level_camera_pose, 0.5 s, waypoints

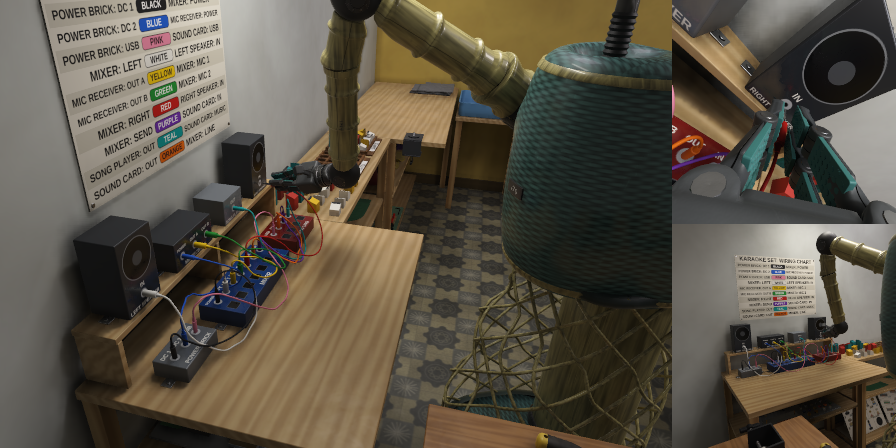R -161 582 1381, -84 31 45, 20 -59 78, 12. Base. Camera 762, 1 46 89, 100 -2 0
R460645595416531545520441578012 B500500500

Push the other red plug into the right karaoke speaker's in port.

R454645597416531544519441578000
